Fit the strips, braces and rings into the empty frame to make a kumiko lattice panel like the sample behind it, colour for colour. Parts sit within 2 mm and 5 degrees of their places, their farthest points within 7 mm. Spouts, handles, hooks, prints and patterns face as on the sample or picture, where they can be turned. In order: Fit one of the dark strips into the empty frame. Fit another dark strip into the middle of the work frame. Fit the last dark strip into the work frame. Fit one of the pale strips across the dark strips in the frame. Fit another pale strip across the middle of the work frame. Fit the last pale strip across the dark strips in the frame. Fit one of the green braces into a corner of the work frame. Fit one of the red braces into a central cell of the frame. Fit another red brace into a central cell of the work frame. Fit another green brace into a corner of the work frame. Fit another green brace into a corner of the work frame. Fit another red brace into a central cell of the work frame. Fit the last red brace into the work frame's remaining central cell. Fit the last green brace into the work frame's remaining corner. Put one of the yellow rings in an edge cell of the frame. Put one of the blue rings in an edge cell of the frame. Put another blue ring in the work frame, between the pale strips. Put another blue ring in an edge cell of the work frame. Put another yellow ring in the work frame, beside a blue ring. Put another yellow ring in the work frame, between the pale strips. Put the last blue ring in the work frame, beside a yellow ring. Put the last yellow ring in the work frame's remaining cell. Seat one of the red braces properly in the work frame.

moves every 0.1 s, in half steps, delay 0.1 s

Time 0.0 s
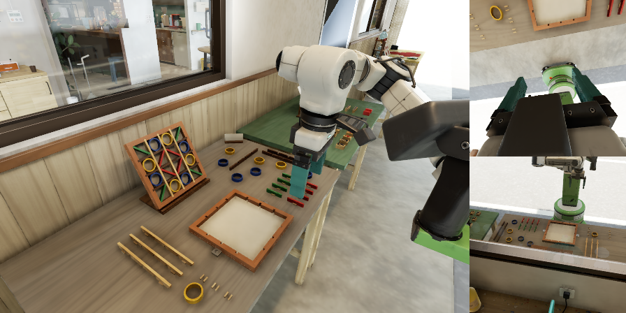C531 R542582364500600500557500582094e599540421

hold
R500496500
R500486500e500486500
R500472500e500472500
R500460500e500460500
R500450500e500454498
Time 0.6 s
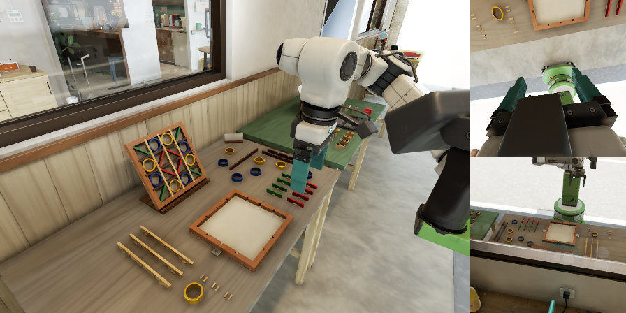C531 R542577365500600500557500582094e599535421

R500448500e500454498
R500456498e500458500
R500460498e500460500
R502462500e500462500
R502460500e500462500
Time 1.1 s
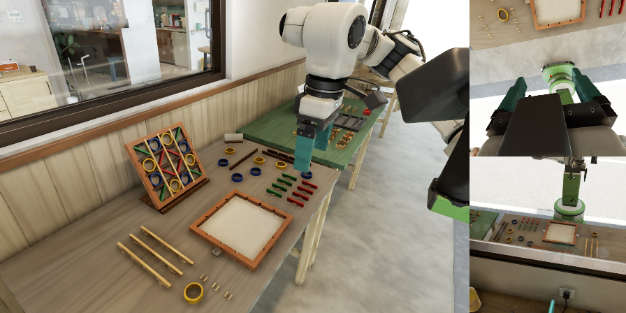C531 R542565364500600500557500582094e599524421

R500460500e500460500
R500460500e500460500
R500460500e500460500
R500462500e500462500
R500462500e500462500
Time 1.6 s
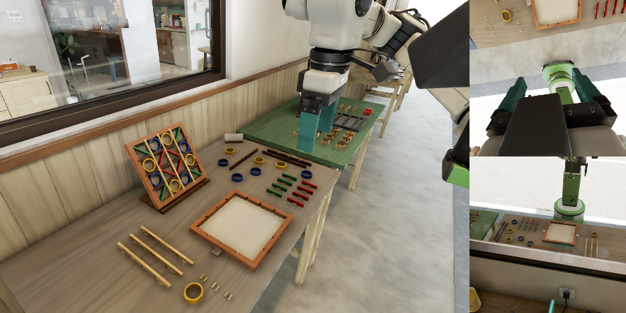C531 R542554365500600500557500582094e599513421

R500462500e500462500
R500462498e500462500
R500468498e500466502
R500478500e499474504
hold
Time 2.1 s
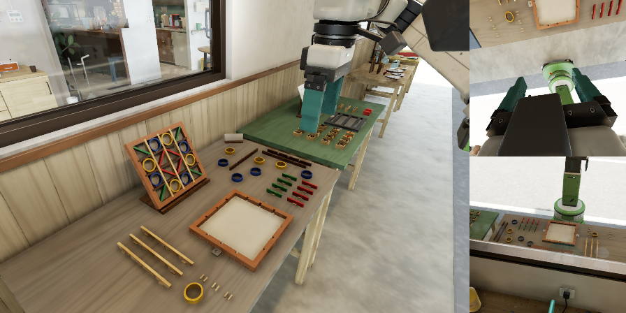C531 R542546364500600500557500582094e599504421

hold
hold
hold
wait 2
B503500500
B507500500
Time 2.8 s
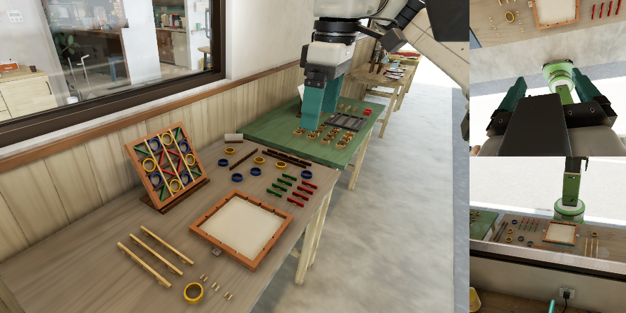C531 R542545365500600500557500582094e599504422

R500500500 B511499499
B515499499
B519499499
B522499499
B525499499
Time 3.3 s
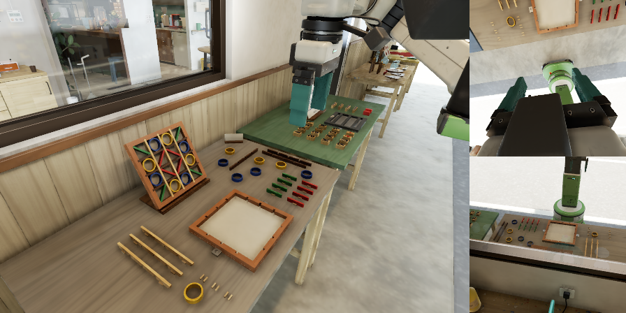C531 R535546370500600500558500582094e592504428

B528499499
B531498499
B533498499
B535498498
B537498498
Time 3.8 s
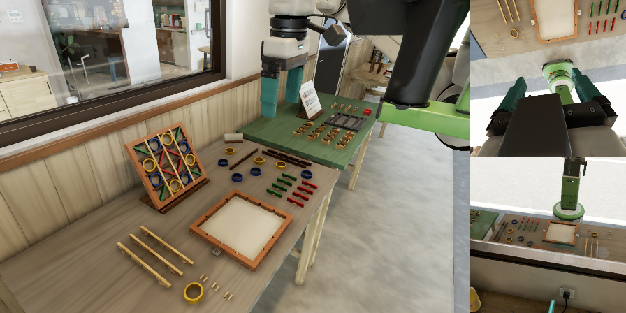C531 R524545379500600500558500582094e582504436

B539498498
B539498498
B539498498
B539498499
B539498499
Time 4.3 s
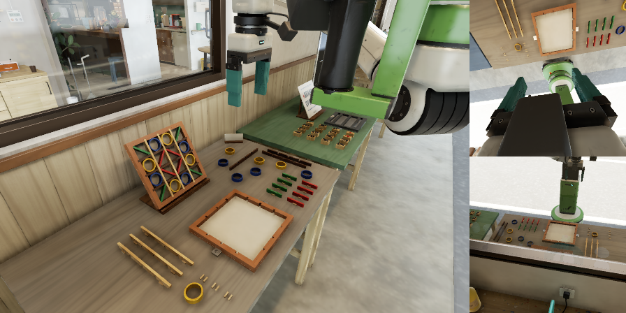C531 R508545394500600500558500581094e567504450

B538498498
B536498498
B535499498
B533499499
B530499499
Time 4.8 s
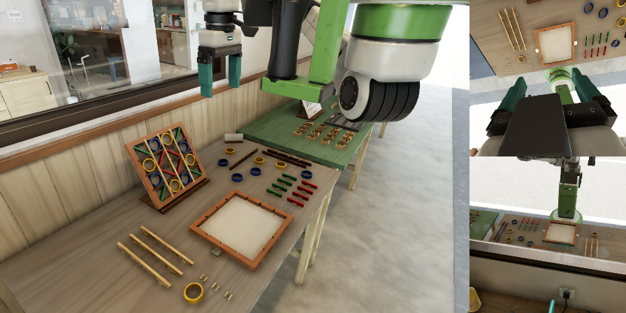C531 R491545409500600500559500581094e549504465

B527498499
B524498498
B521499499
B518500499
B514499499
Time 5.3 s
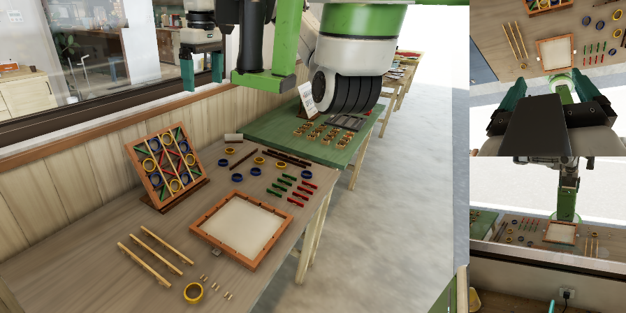C531 R481545418500600500559500581094e539504474

B510499500
B505500500
hold
hold
hold
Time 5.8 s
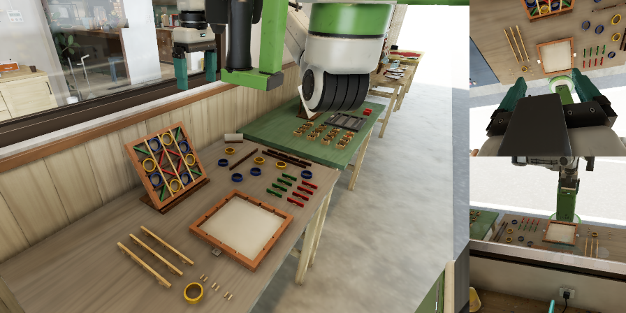C531 R478545420500600500559500580094e537504476

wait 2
E504504
E524520
E555546
E586571
E603586
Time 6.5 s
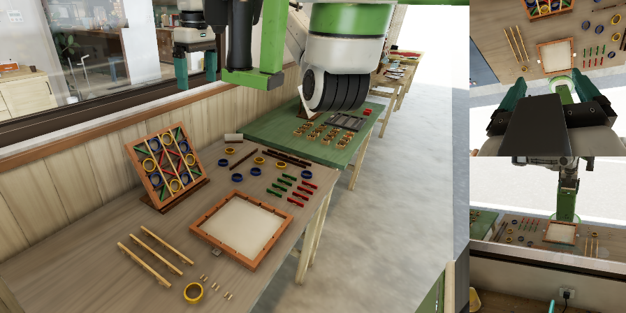C531 R478545420500600500559500580094e537504476

E601585
E579566
E547539
hold
hold
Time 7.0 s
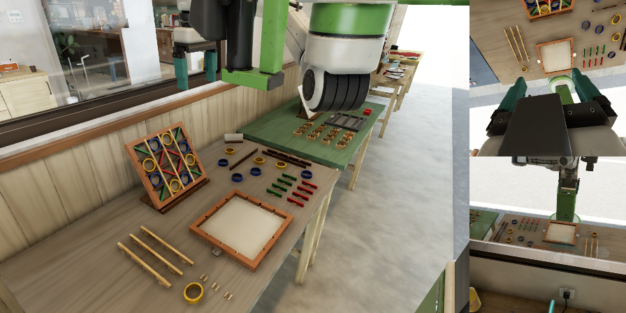C531 R478545420500600500559500580094e537504476

hold
hold
hold
hold
R507516515500510500460
R514534532500518500460
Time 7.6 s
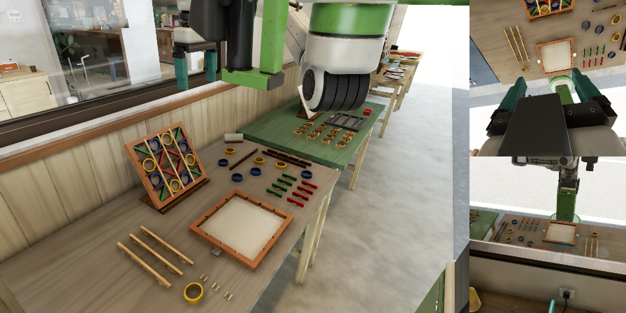C531 R479546420500600500560500580094e537504476

R521554553500526500460
R524566564500530500500
R529572571500532500460
R529574571500532500460
R527574573500532500460
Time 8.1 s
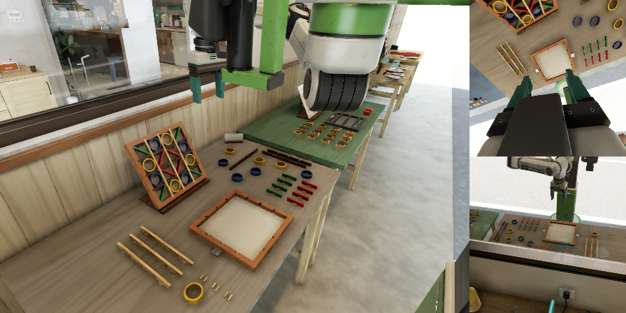C531 R485564438500600500580500560061e555516481

R527574573500532500460
R529574571501532501468
R529572571501530501500
R529572571500530500500
R527572573500532500500
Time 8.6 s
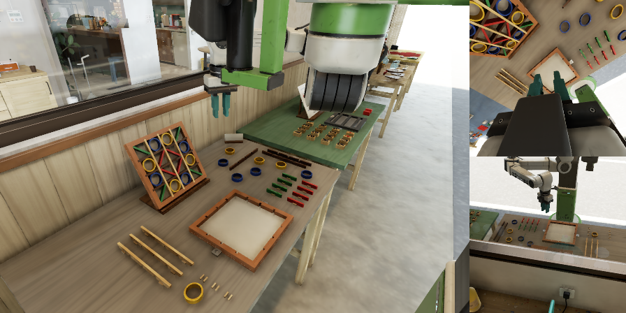C531 R493584457500600499594500534020e572528482

R527574573501532499500
R527574570501532499500
R527574570500532500500
R527572573501532501500
R527572573501532501500
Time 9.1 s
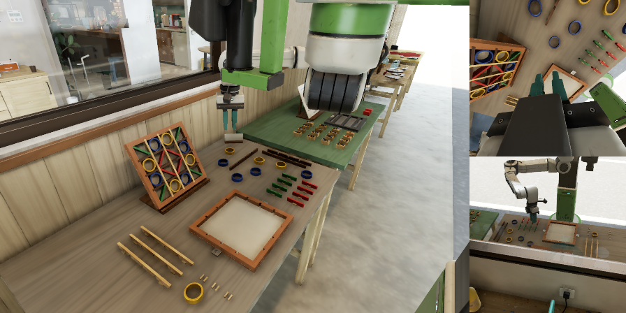C531 R500604477500600499600500505020e582540479

R527572570501532501500
R529574571500532500500
R529574571501530499500
R527574573501530499500
R527572570501532501500
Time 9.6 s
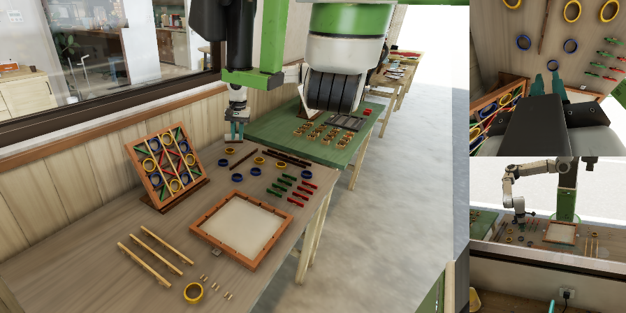C531 R507622494500600500598500479020e586548477

R529572571501532501500
R529572571500532500500
R524570570500532500500
R524566564503530500500
R518552550503526500500
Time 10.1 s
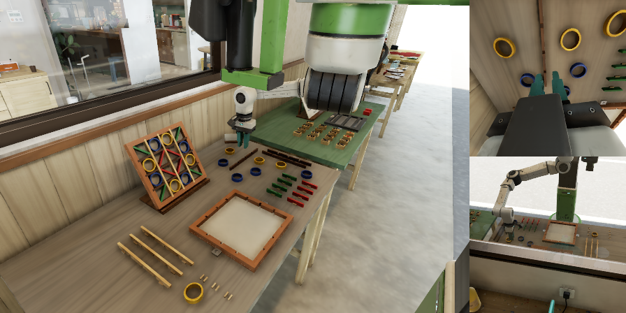C531 R515643515500600500586500449020e583561476

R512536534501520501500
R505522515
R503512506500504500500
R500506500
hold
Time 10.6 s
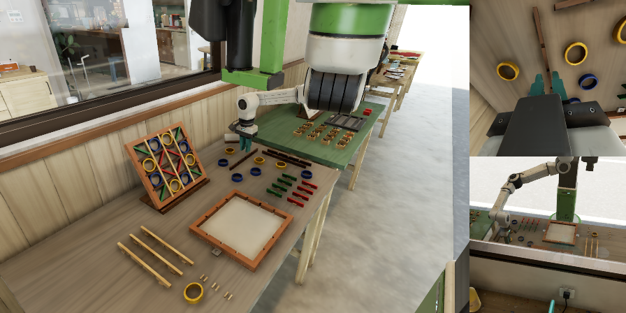C531 R517650519500600499580500440020e581564475

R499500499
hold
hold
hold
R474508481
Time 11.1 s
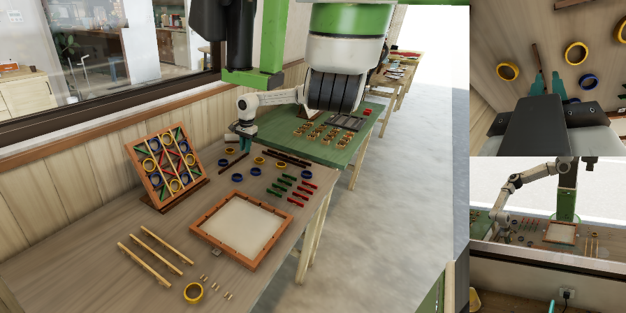C531 R516650519500600500580500440020e581564475

R450518463e473518502
R441522458e466524501
R452518466e472514501
R473510479e482506502
hold
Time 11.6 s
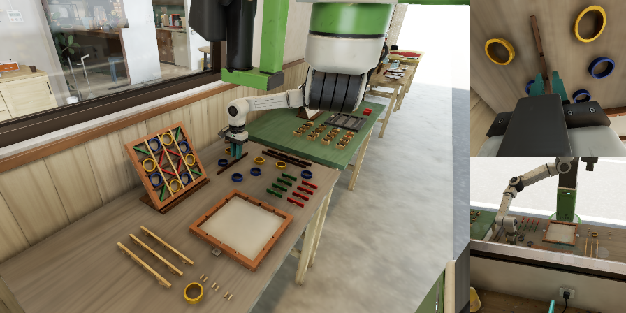C531 R505654511500600500580500441020e574568476

hold
R500498500
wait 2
R509502517
R518506534
R513510527
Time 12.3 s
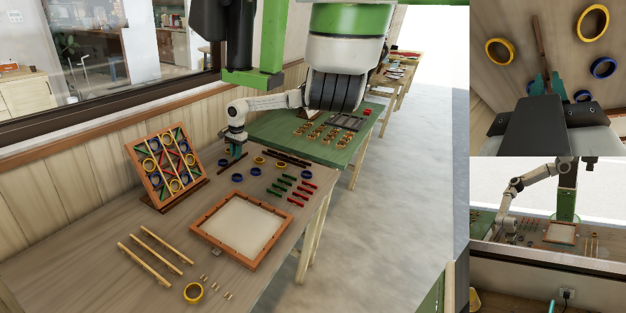C531 R506655514500600500580500440020e574568476

R506512508
R500516500
R500518500
R500518500
R501516499
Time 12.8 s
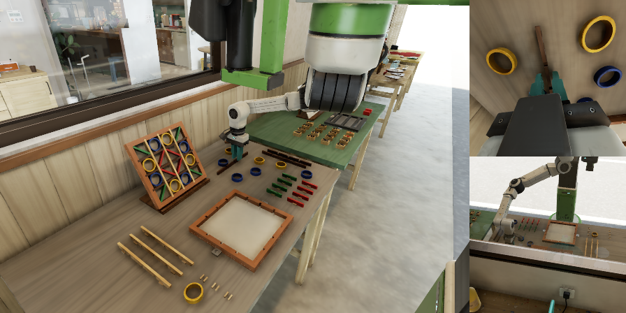C531 R507659515500600500580500441020e573570475

hold
R500502500
hold
R500500500501500499480
hold
hold
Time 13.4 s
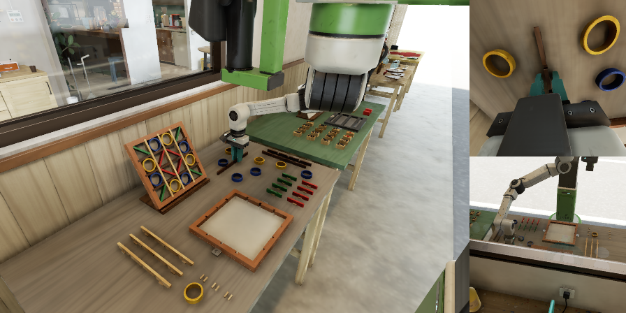C531 R507661515500600500580500441020e572571475

hold
hold
hold
hold
hold
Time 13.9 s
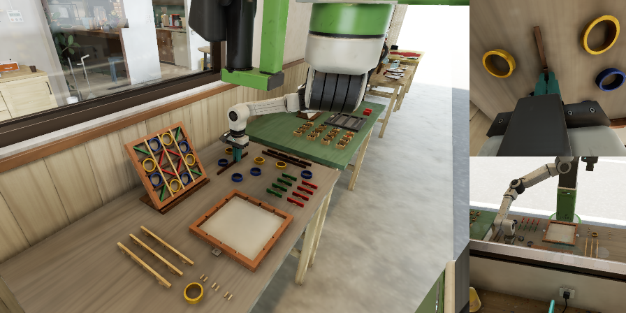C531 R507661515500600500580500441006e572571475

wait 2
R500472500
R498448496
R499448477
R500462450
R500472422
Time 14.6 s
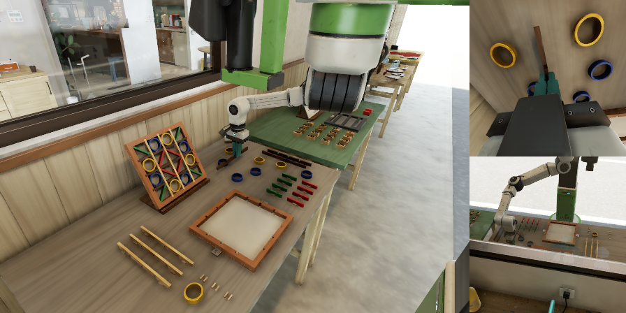C531 R507651510500600501580500441006e577566476

R498476404e539496491
R495486393
R494494390
R496498391
R497498393
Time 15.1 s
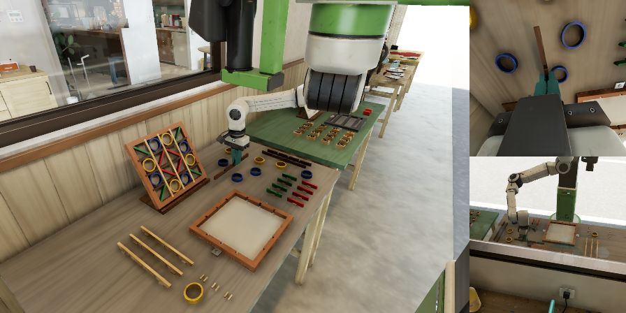C531 R506648483500600501580500441006e584565474

R497498393499500501500e507518490
R496500391e501524490
R496500391e490524493
R496500391e482524496
R497502393e477528495
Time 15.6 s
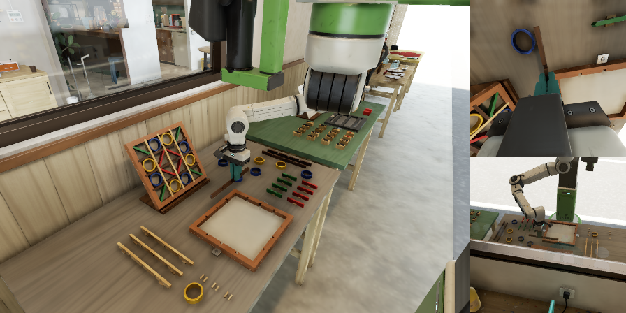C531 R505648457500600501580501441006e585569472

R497504393499498499500e470536494
R496510397e464542491
R496514402
R498518424
R499522449
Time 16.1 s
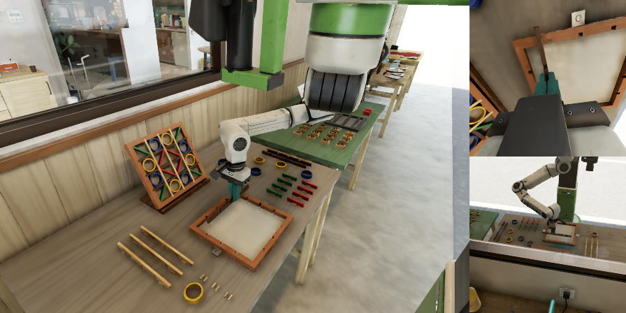C531 R504651428500600500581500441006e575581470

R499520475
R498514490
R500508500
hold
hold
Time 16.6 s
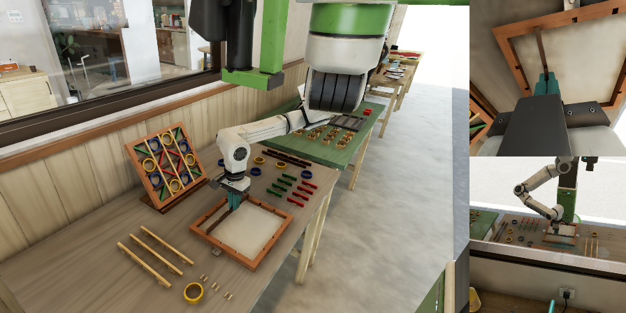C531 R504654425500600500581500441006e573583469

R500498500
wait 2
R500500500
R500502500
R500504500
R500508500
R500510500
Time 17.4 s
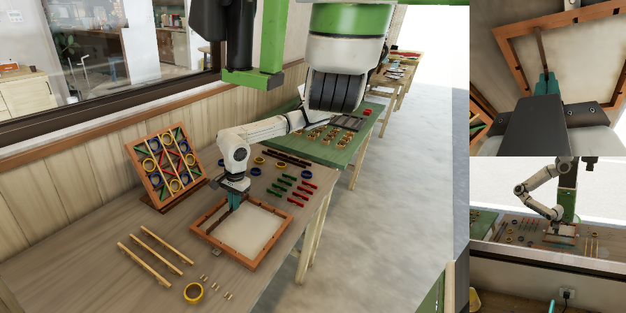C531 R504655425500600500581500441006e573583468

R500512500
R500512500e504510493
R500512500
R500514500
R500516500
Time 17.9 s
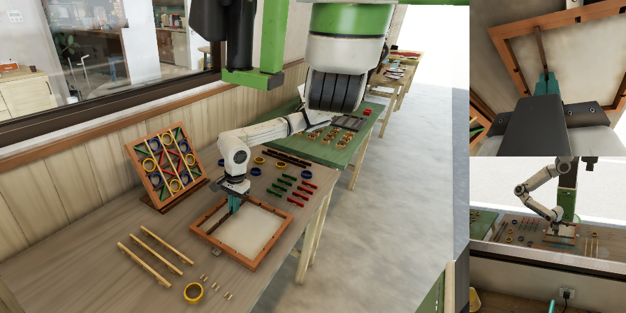C531 R504657425500600499581500441006e574585467

R500516500
R500514500
hold
hold
R500504500499500501510
R500502500
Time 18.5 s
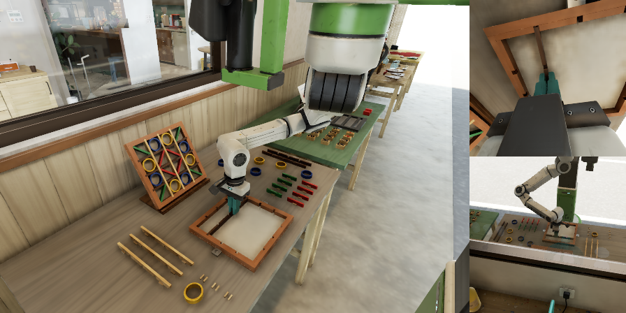C531 R504659425500600500581500441006e573585467

R500500500
R500500500500500500500
hold
R500496500
R501480499
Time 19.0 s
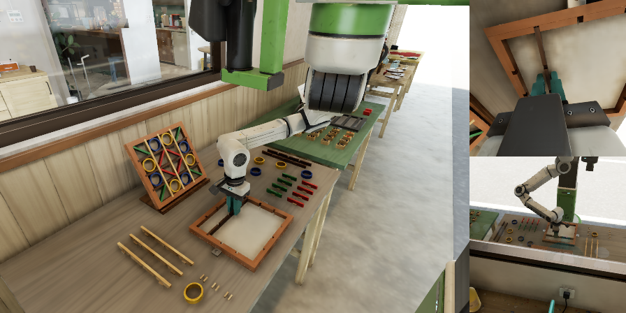C531 R504659425500600500581500441016e573585467

R501464501500502500504
R510460518500510500500e524484504
R522466538500522500500
R538472558500530500500
R547478572500534500500e583468488
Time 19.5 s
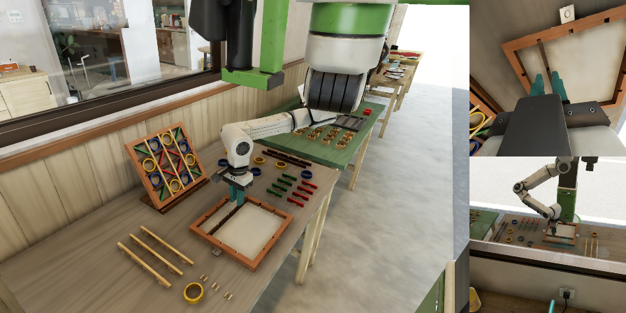C531 R508650432500600500572500431020e582580468

R550486581500538500500e589472479
R550494581500538500500e579476475
R552498582500538500500e572476474
R552500582500538500500e566478472
R550500581500536500500e557482472
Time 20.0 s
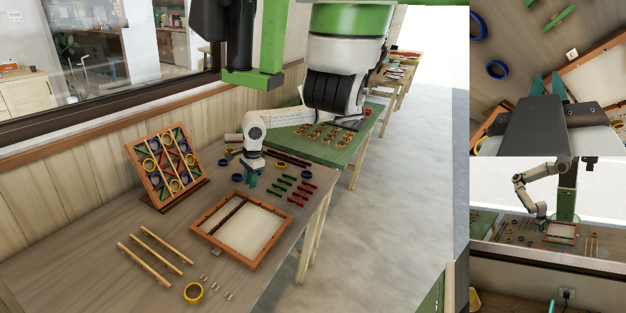C531 R522648454500600500544500410020e603573461

R550500581500536500500e547486473
R552500582501538499500e543488475
R552500582501538499500e536490476
R550500581501536501500e529492478
R550500581500536500500e525494482
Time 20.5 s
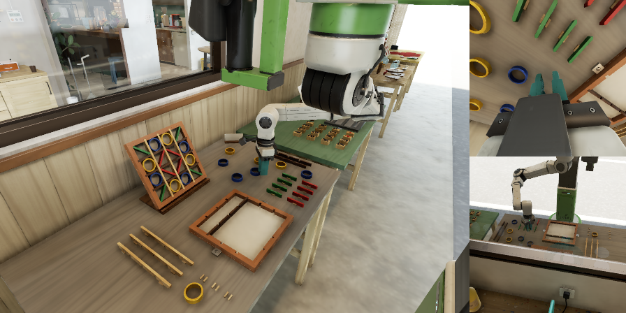C531 R534648474500600500514500401020e612570456

R552498582500538500500e515498487
R550500581500538500500
R551500579501538499500
R550500581501536499500
R550500581501536501500
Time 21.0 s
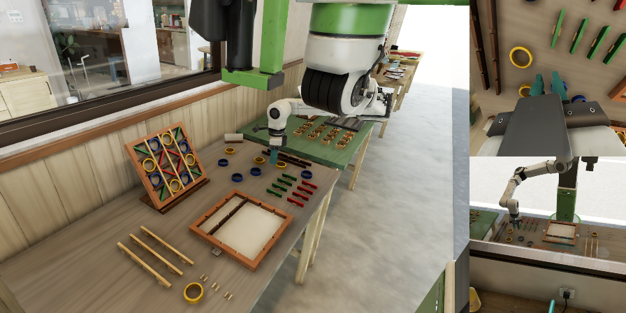C531 R548648495500600500479500402020e616569453

R550502581501538501500e494506503
R550508578501538499500e487510507
R544514572501536499500
R535518556500530500500
R525520538500524500500
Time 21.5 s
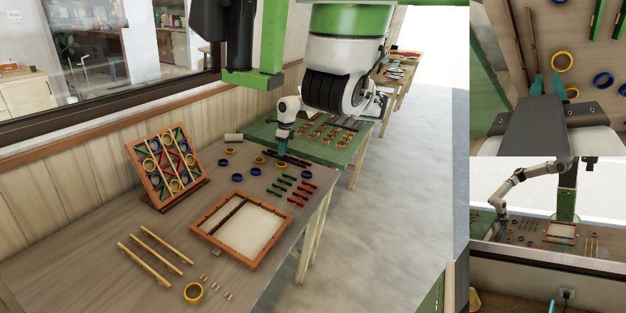C531 R561651516500600500448500415020e613570455

R512518520
R504514507
R500508500
hold
hold
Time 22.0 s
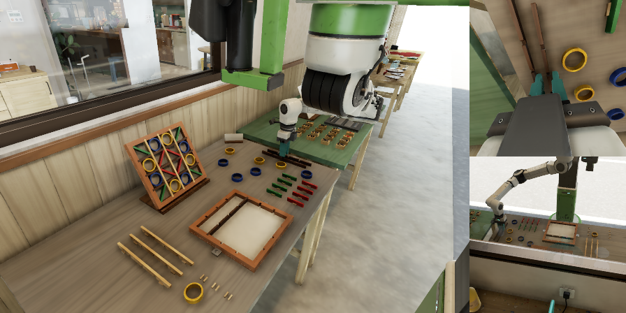C531 R563654519500600500442500419020e611572456

hold
R500508500
R500516500500502500500
R499520499
R500520500
R500518500
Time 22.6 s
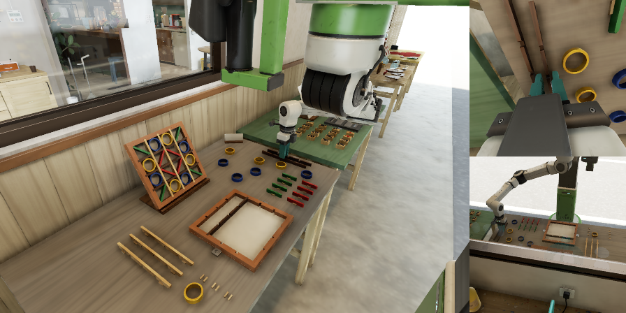C531 R563657519500600500441500419020e610574456

R500516500
hold
hold
hold
R500500500500500500480
hold
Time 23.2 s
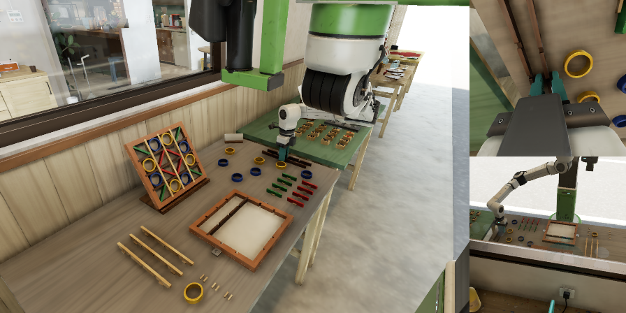C531 R563661519500600500441500419020e609575456

hold
hold
hold
hold
hold
hold
